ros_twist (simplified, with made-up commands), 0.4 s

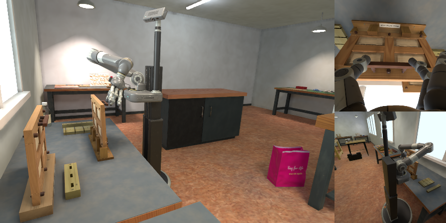R 358 340 320, 42 4 -90, -5 100 2, 100, tips 0 -64 176, 30 122 160, 0 60 178, -30 122 159. Base. Camera 586 1704 567, -43 -87 -22, -90 43 5

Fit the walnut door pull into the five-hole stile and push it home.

twist: {linear: {x: 0.045, y: -0.002, z: -0.001}, angular: {x: -0.02, y: 0.00, z: -0.02}}
gripper: {position: 0.101}
thumb: {thumb_x: 0.000, thumb_y: 0.000, thumb_z: 0.000}
index: {index_x: 0.000, index_y: -0.002, index_z: 0.003}
middle: {middle_x: 0.000, middle_y: 0.000, middle_z: 0.000}
ring: {ring_x: 0.000, ring_y: -0.003, ring_z: 0.001}
cmd_vel: {linear: {x: 0.000, y: 0.000}, angular: {z: 0.000}}
